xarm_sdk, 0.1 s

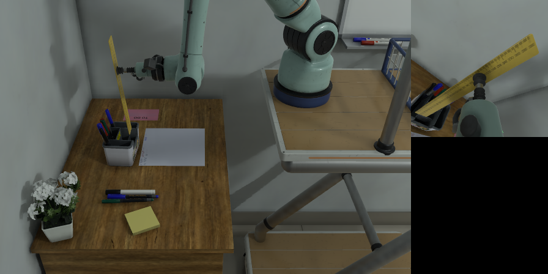R 794 15 334, 100 -2 -6, 5 -36 93, 0. Camera 565 1062 868, -1 -81 -59, -100 1 1
arm.set_servo_cartesian([793.8, 14.6, 334.0, 93.9, -20.8, 87.2])
arm.set_gripper_position(0)

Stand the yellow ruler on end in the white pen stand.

arm.set_servo_cartesian([810.1, -24.5, 343.3, 90.4, -24.5, 86.1])
